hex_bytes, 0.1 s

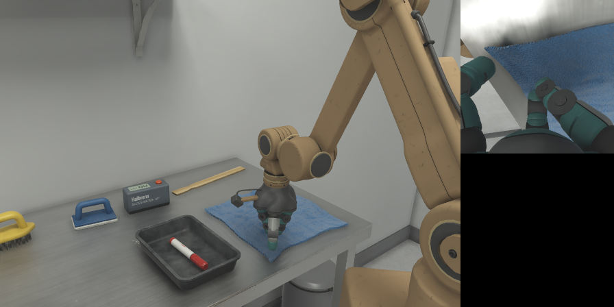R 111 517 854, 0 100 0, 13 0 99, 33, tips 0 -59 120, 8 5 119, -10 6 120. Camera 568, 1 36 93, 100 -1 0

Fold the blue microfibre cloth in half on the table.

7FF7FD86D800800800C54800800800800800800800800800
